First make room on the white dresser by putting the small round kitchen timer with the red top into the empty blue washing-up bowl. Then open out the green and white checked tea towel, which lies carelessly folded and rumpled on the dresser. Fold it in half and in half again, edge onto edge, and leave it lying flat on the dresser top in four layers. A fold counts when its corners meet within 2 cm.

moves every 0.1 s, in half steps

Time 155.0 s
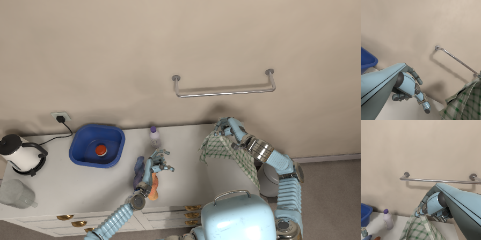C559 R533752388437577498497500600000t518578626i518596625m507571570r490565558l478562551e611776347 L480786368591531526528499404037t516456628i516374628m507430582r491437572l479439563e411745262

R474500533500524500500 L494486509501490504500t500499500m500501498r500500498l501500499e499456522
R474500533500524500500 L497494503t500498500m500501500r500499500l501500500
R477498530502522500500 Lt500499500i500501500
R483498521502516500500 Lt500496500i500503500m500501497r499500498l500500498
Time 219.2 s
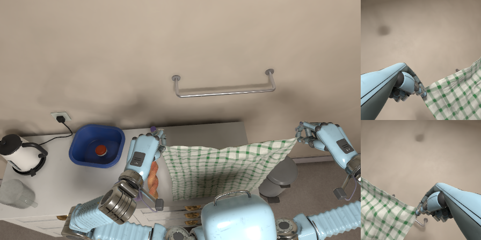C559 R590685345469590532470459586000t519583625i519594628m506569579r490565558l478562551e657724300 L482686339527589536483542411000t517421626i518406628m507429580r491435557l478438551e416721288

L501498488
L499498496
R500500500
hold
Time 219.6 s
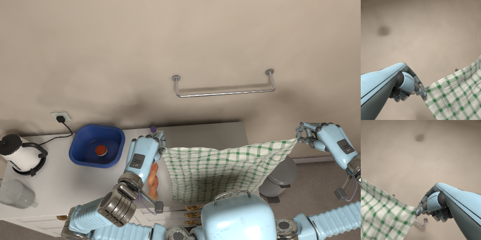C559 R590685345469590532470459586000t519583625i519594628m506569579r490565558l478562551e657723300 L482686338527589536483541411000t517421626i518406628m507429580r491435557l478438551e416720287

hold
hold
hold
hold
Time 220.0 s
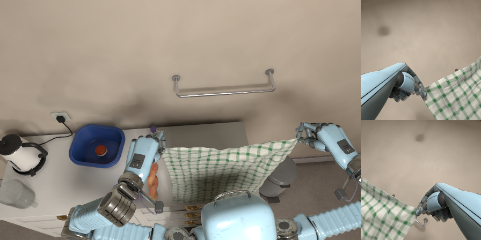C559 R590685344469590532470459586000t519583625i519594628m506569579r490565558l478562551e657723300 L482686338527589536482541411000t517421626i518406628m507429580r491435557l478438551e416720287

hold
hold
hold
hold
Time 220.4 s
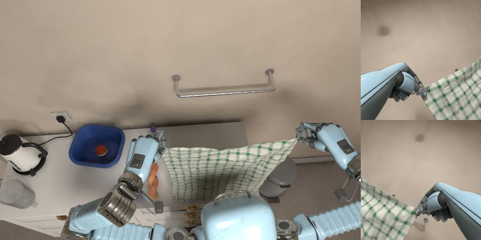C559 R590685344469590532470459586000t519583625i519594628m506569579r490565558l478562551e657723300 L482686338527589536482541411000t517421626i518406628m507429580r491435557l478438551e416720287

hold
hold
hold
hold
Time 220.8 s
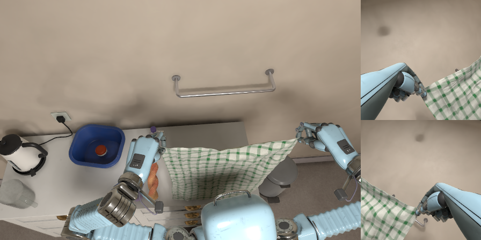C559 R590685344469590532470459586000t519583625i519594628m506569579r490565558l478562551e657723300 L482686338527589536482541411000t517421626i518406628m507429580r491435557l478438551e416720287

hold
hold
hold
hold
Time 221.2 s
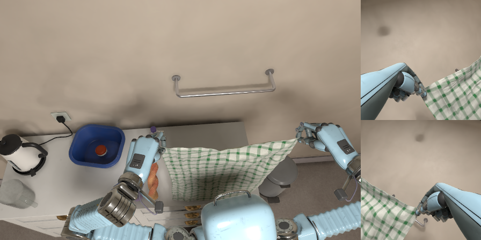C559 R590685344469590532470459586000t519583625i519594628m506569579r490565558l478562551e657723300 L482686338527589536482541411000t517421626i518406628m507429580r491435557l478438551e416720287

hold
hold
hold
hold
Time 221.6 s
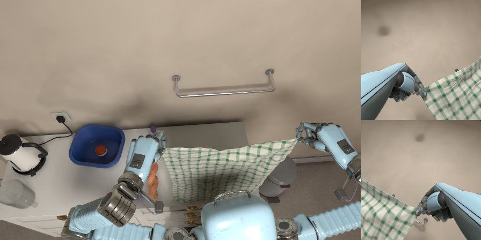C559 R590685344469590532470459586000t519583625i519594628m506569579r490565558l478562551e657723300 L482686338527589536482541411000t517421626i518406628m507429580r491435557l478438551e416720287

hold
hold
hold
hold
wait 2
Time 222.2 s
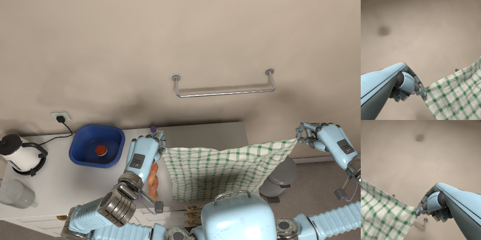C559 R590685344469590532470459586000t519583625i519594628m506569579r490565558l478562551e657723300 L482686338527589536482541411000t517421626i518406628m507429580r491435557l478438551e416720287

hold
hold
hold
hold
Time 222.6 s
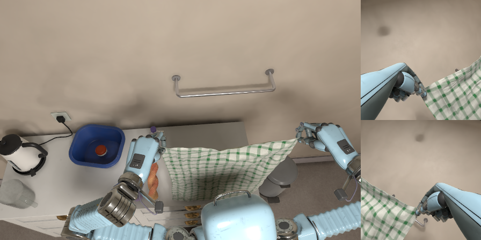C559 R590685344469590532470459586000t519583625i519594628m506569579r490565558l478562551e657723300 L482686338527589536482541411000t517421626i518406628m507429580r491435557l478438551e416720287

hold
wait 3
R501506506 L501506506
R499512512 L500512510
R498516520 L499514516
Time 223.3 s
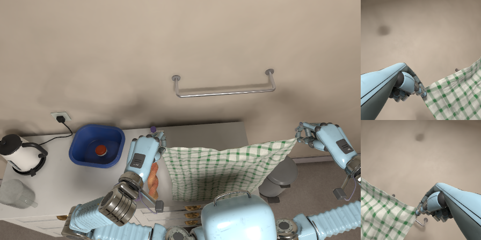C559 R590687346469590532470459586000t519583625i519594628m506569579r490565558l478562551e657725301 L482687339527589536483541411000t517421626i518406628m507429580r491435557l478438551e416722288

R499518522 L498516518
R499520522 L498518518
R499520522 L500518520
R498520526 L498520526
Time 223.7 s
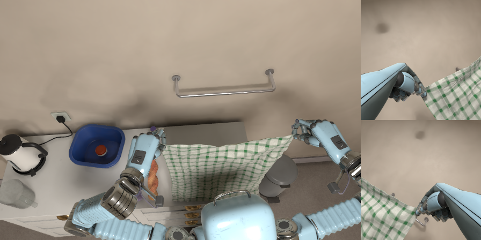C559 R589691351469589532470459586000t519583625i519594628m506569579r490565558l478562551e657729305 L481691343527589536482541411000t517421626i518406628m507429580r491435557l478438551e416726292

R497522530 L497522530
R497522532 L497522532e503524525
R497522534 L497522532
R499522533 L499522533
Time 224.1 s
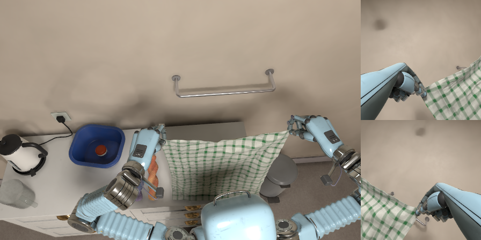C559 R589696358469590532470459586000t519583625i519594628m506569579r490565558l478562551e657733308 L481696350527589536482541411000t517421626i518406628m507429580r491435557l478438551e416731297

R497524530 L497522532
R497528534502500500500 L497526534502500500500
R498532538504500501500 L498532538504500501500
R497536542504500499500 L499538543503498503500
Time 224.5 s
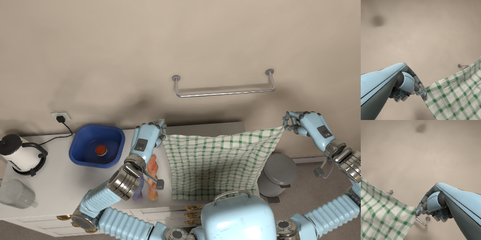C559 R588702366469589533470458585000t519583625i519594628m506569579r490565558l478562551e656740312 L480702358527589537482542411000t517421626i518406628m507429580r491435557l478438551e416738300

R496538544504502499500e491544523 L498540545505498503500
R496542544506502499500e489548520 L496540544505500503500
R496542546507500497500 L496542544506500501500
R496544546507500497500 L498544545506500501500
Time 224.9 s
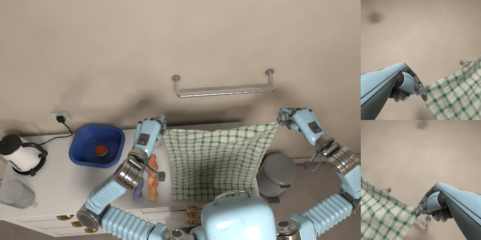C559 R588710375470588536470455584000t519583625i519594628m506569579r490565558l478562551e654750315 L480710367525588540482545412000t517421626i518406628m507429580r491435557l478438551e417748303

R496542544506502499500 L496540544506498501500
R497542542506502499500 L496540544505498503500
R497538542 L497540542505500503500
R499532534504500499500 L499532533504500501500
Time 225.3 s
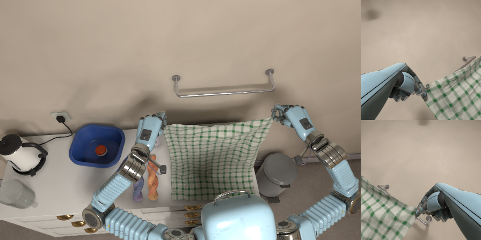C559 R587720386471587540470452582000t519583625i519594628m506569579r490565558l478562551e652759317 L479720379523587544481548414000t517421626i518406628m507429580r491435557l478438551e418757304

R499522522 L499522522504498501500
R500510508 L500510510
hold
hold
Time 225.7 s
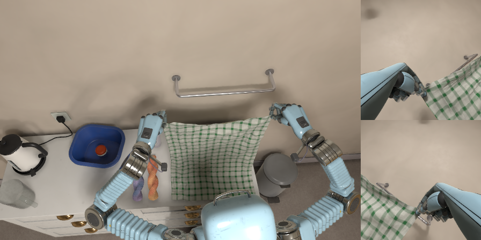C559 R587723389471586541470451582000t519583625i519593628m506569579r490565558l478562551e651762317 L479723382522586545481549415000t517421626i518406628m507429580r491435557l478438551e419760304

hold
hold
hold
R500498500
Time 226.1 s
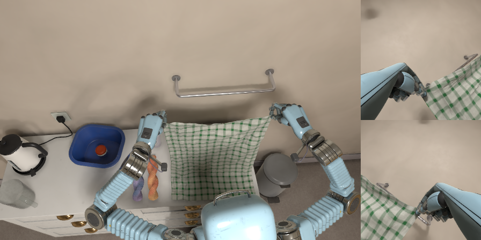C559 R587723389471586541470451582000t519583625i519593628m506569579r490565558l478562551e651762317 L479723382522586545482549415000t517421626i518406628m507429580r491435557l478438551e419760304

hold
R500498498
hold
hold
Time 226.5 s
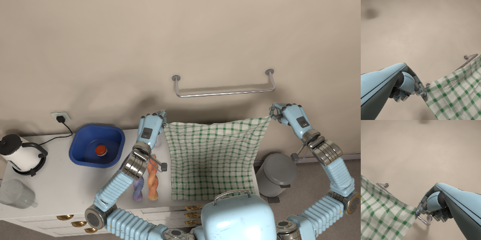C559 R587723389471586541470451582000t519583625i519593628m506569579r490565558l478562551e651762317 L479723382522586545482549415000t517421626i518406628m507429580r491435557l478438551e419760304

hold
hold
hold
hold
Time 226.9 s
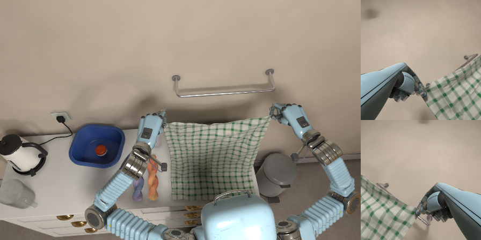C559 R587723389471586541470451582000t519583625i519593628m506569579r490565558l478562551e651762317 L479723382522586545482549415000t517421626i518406628m507429580r491435557l478438551e419760304

hold
hold
hold
hold
